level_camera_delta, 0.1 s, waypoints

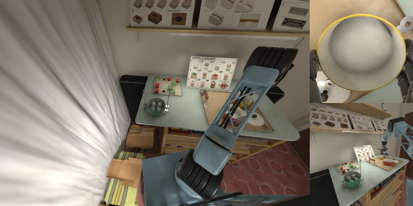R 766 636 642, 0 100 0, 79 0 62, 149, tips 0 -87 177, 30 80 180, 0 85 178, -30 80 179. Base. Camera 696, 0 74 67, 100 0 0

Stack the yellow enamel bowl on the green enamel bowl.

R497491500500501500484t500519504i500491501m500484504r500490502 B500500500
